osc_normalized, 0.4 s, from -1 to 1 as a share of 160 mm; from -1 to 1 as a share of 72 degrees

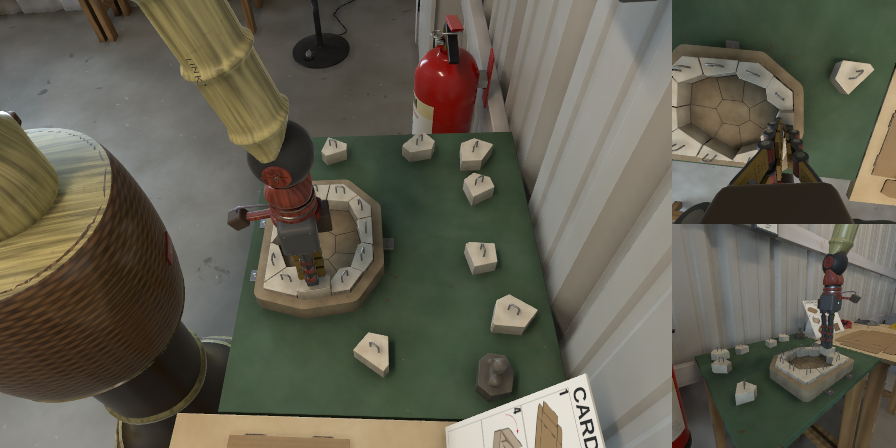R 434 -126 81, 0 0 -100, -12 -99 0, 3. Base. Camera 436 -567 780, 7 60 -80, 97 -23 -9

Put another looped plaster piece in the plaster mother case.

[-0.004, -0.006, -0.058, 0.000, 0.000, 0.000, 1.00, 0.000, 0.000, 0.000]
